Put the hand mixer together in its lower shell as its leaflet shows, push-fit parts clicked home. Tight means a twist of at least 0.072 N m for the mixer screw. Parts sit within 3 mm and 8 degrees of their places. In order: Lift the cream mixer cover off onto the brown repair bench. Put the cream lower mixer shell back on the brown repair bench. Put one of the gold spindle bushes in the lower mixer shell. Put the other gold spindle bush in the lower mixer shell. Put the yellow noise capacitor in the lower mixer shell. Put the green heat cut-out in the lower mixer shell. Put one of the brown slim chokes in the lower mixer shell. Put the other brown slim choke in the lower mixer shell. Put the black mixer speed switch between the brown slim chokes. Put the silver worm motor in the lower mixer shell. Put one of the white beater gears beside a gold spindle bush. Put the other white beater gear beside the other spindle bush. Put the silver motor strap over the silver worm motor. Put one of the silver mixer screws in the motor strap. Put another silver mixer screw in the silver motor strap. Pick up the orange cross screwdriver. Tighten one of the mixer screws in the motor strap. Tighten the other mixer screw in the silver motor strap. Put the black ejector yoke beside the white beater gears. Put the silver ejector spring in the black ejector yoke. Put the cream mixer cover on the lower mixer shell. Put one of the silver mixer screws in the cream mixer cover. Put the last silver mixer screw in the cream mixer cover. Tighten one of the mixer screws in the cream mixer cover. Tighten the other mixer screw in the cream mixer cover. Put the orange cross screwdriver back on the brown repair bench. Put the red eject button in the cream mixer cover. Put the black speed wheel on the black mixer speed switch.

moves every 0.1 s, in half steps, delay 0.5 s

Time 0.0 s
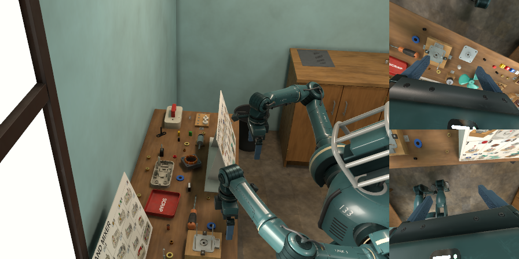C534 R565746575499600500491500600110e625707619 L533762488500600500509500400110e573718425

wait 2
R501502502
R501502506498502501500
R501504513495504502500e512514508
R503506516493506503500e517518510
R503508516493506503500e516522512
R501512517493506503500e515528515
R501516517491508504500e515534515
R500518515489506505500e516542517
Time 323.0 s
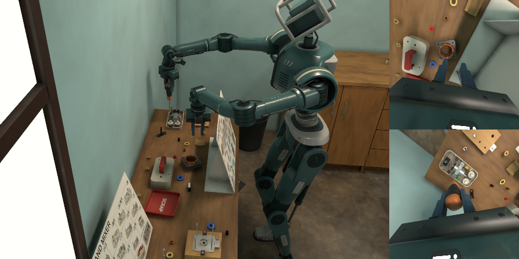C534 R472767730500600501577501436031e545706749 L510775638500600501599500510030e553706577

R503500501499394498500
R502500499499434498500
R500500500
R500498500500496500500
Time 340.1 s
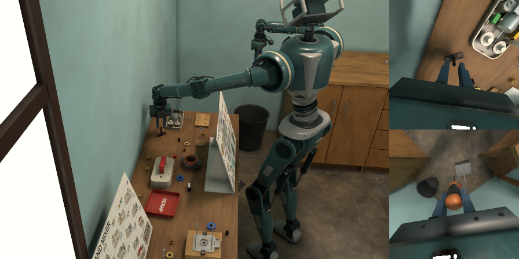C534 R600762818500600500442500419031e674707803 L462806696500600500598500520021e512720650

hold
L500500500
hold
hold
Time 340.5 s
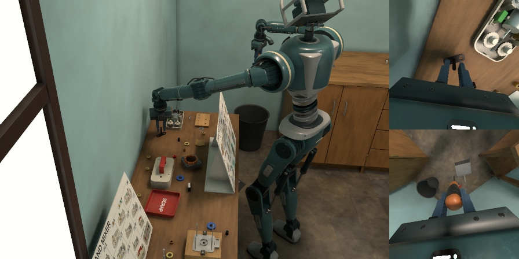C534 R600762818500600500442500419031e674707803 L462810696500600500598500520019e513722652

hold
L500486500
L500468500
L500450500
L503436501500502500500
L513434514500514500500
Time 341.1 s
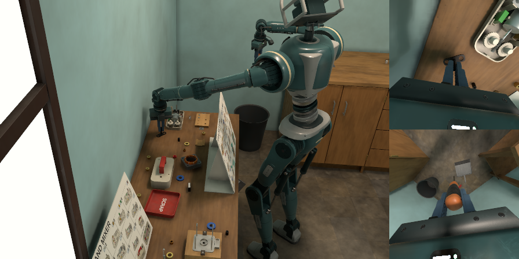C534 R600762818500600500442500419031e674707803 L462810696500600500598500520006e513722652

L525440528500530500500
L535464539498546501500
L540488546498558501500
L540502546500562500500
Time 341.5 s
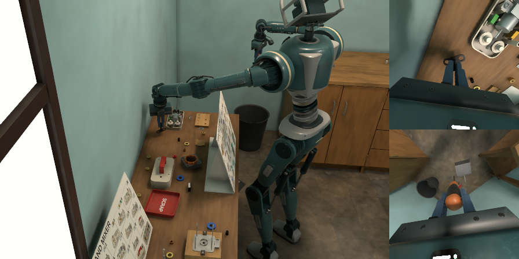C534 R600762818500600500442500419031e674707803 L462802696500600500598500520006e512718649

L536504543500560500500
L534504537500550500500
L527506532500538500500
L519510522502524499500
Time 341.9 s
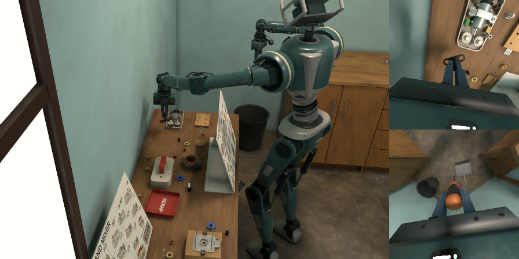C534 R600762818500600500442500419031e674707803 L468791703499600500600501493006e510712645

L512512512502514499500
L505508507500508500500
L503504503
hold
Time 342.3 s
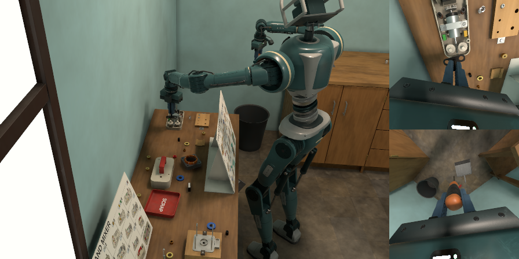C534 R600762818500600500442500419031e674707803 L476792712499600500588501453006e510712650

L500502500
hold
hold
hold
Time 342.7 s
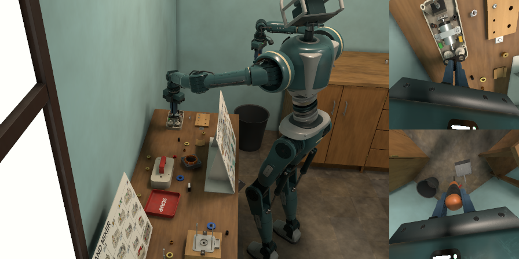C534 R600762818500600500442500419031e674707803 L478794715499600500583501444006e511714652

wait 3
L501502502501500497500
L502506504501498497500
L500508504
L499510503
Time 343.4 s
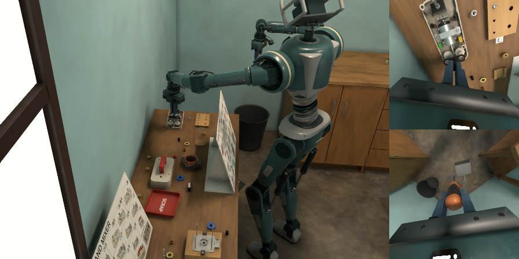C534 R600762818500600500442500419031e674707803 L478795715499600500583500444006e511714652

L500510500
L500510500
L500508500
L500508500
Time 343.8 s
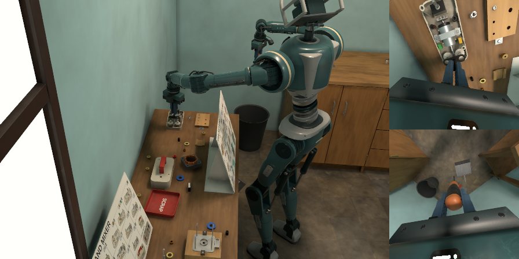C534 R600762818500600500442500419031e674707803 L478795715501600501583500445006e511714653

L499510498
L500510500
L500510500
L500510500
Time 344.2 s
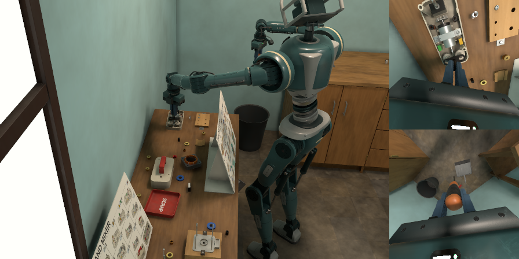C534 R600762818500600500442500419031e674707803 L478798716501600501583500445006e511715654

L500510500
L500510500
L500510500
L500508500
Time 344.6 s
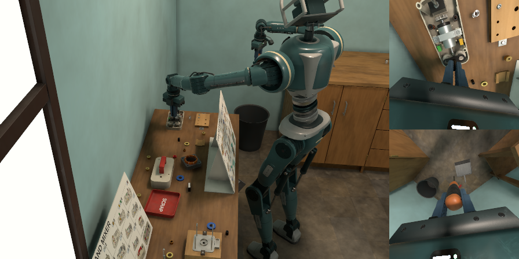C534 R600762818500600500442500419031e674707803 L478800716501600501583500445006e512716655

L500508500
L500508500
hold
L500500500
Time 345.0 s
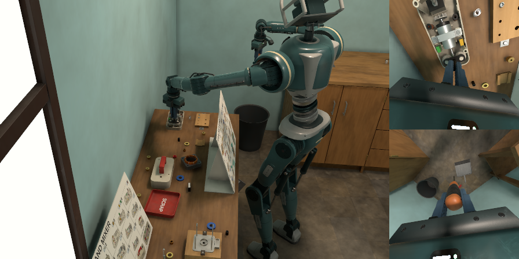C534 R600762818500600500442500419031e674707803 L478802715501600500583500445006e512718655

hold
hold
hold
hold
hold
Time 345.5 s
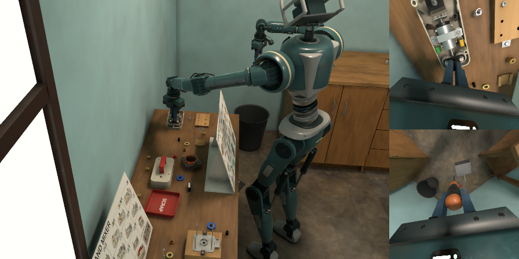C534 R600762818500600500442500419031e674707803 L478803716500600500583500445006e512718656

L499500498500500500510
hold
hold
hold
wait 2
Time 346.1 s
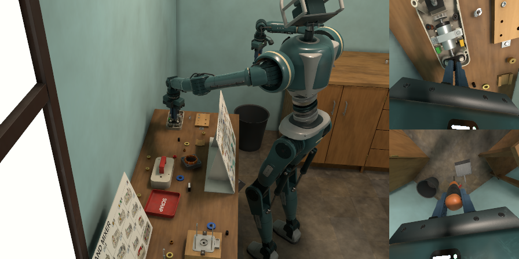C534 R600762818500600500442500419031e674707803 L478803716501600501583500445006e512718656

L500492500
L500478500
L500458500
L500438500
L510432509500506500500
L526440524500514500500
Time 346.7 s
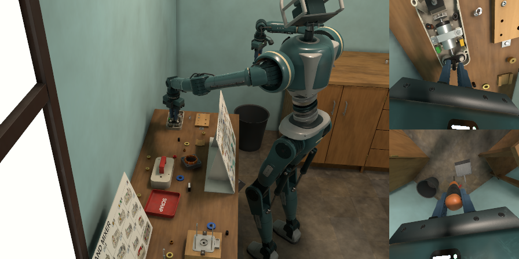C534 R600762818500600500442500419031e674707803 L478803715501600500583500445016e512718656

L545470543498528501507
L566516561498548501500
L573550566500560500503
L566566561500562500500
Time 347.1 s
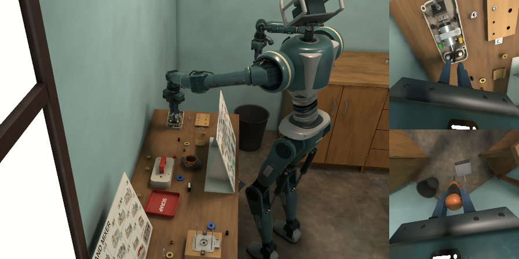C534 R600762818500600500442500419031e674707803 L478792716500600501583500444016e511714653

L551570547500554500500
L531566530500540500500
L515552513500526500500
L506536504502514499500
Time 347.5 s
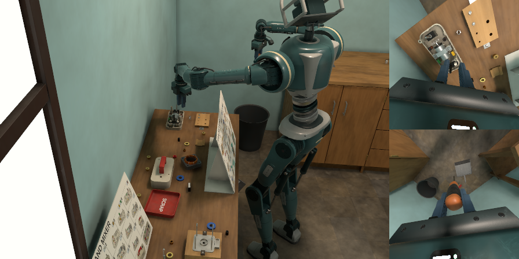C534 R600762818500600500442500419031e674707803 L490790726500600500564500423025e511712657

L501520502
L500510500501502502500
hold
L500502500500500500500
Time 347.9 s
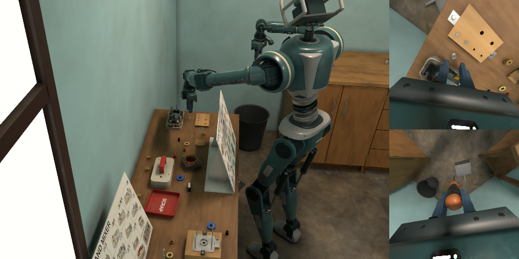C534 R600762818500600500442500419031e674707803 L499805735500600499532499405025e516720668

hold
hold
hold
hold
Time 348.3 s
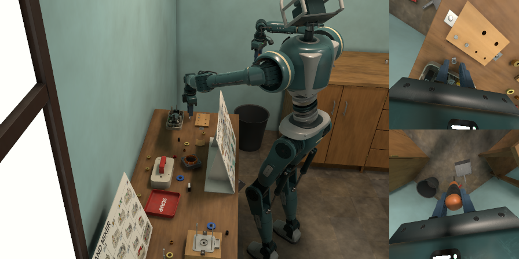C534 R600762818500600500442500419031e674707803 L500809736500600500527500404025e517723670

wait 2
L500510500
L500522500
L500524500
L500520500
L500512500
L500508500500500500475
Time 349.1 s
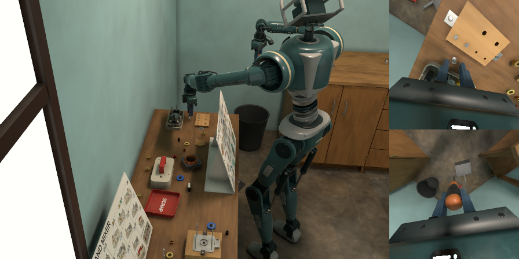C534 R600762818500600500442500419031e674707803 L500809736500600500528500404025e517723670

hold
hold
hold
hold
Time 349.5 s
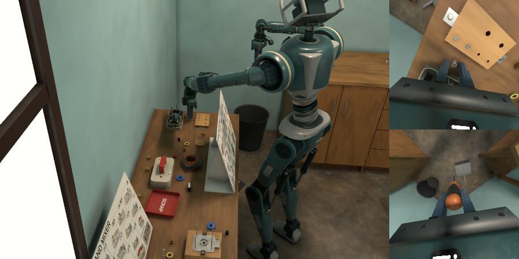C534 R600762818500600500442500419031e674707803 L500814736500600500528500404025e519725672

hold
L500486500
L500468500
L499448498
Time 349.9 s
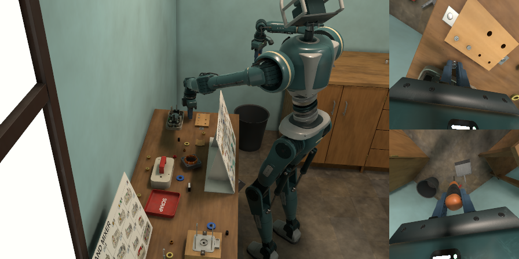C534 R600762818500600500442500419031e674707803 L500815736500600500528500404012e519726672

L495436493500498500500
L474432476500494500500
L452434456499488498500
L437450440499482498500
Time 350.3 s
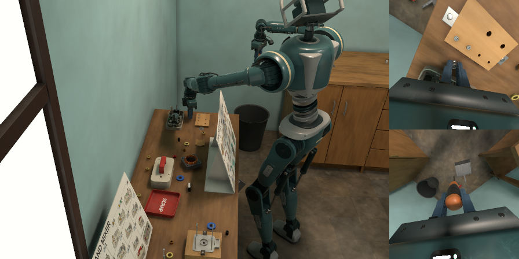C534 R600762818500600500442500419031e674707803 L500813736500600500528500404012e519725672

L431468437500482500500
L437482442500486500500
L449490455500490500500
L466500471500494500500
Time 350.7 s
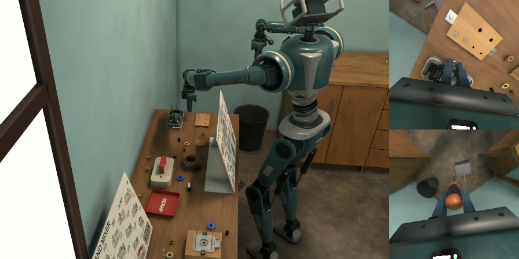C534 R600762818500600500442500419031e674707803 L497800733499600500530500405012e514718666

L482506484
L492506492
L497504497
hold
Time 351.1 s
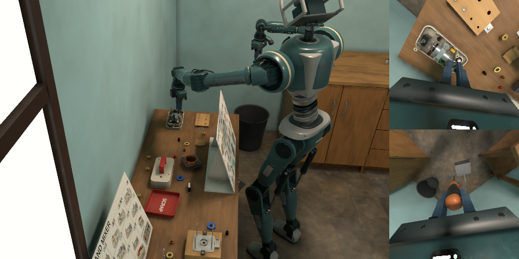C534 R600762818500600500442500419031e674707803 L483792720500600500541500409012e511713655

hold
L500500500
L499500498500498500500
hold
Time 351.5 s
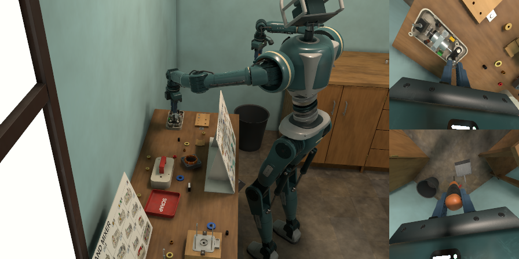C534 R600762818500600500442500419031e674707803 L478792716500600500544500410012e511714652

L500500500
hold
hold
L500502500
L501506502
